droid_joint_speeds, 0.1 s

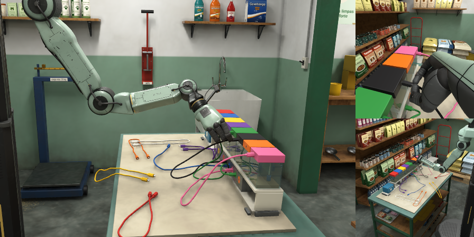R joints 19 24 79 -42 -72 101, 691 -345 198, 53 -22 -82, -30 -95 7, 0, tips 20 46 130, 25 65 132, 9 54 76, -13 51 68. Torso joints 820. Base. Camera 30 -1440 595, 37 90 -24, 93 -37 2

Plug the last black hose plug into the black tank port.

[0.20, 0.03, 0.21, 0.73, -0.19, -0.21, 1.00, 0.000, 0.000, 0.000, 0.000, 0.000, 0.000, 0.000, 0.000, 0.000, 0.000, 0.000, 0.000, 0.000, 0.000, 0.000, 0.00]
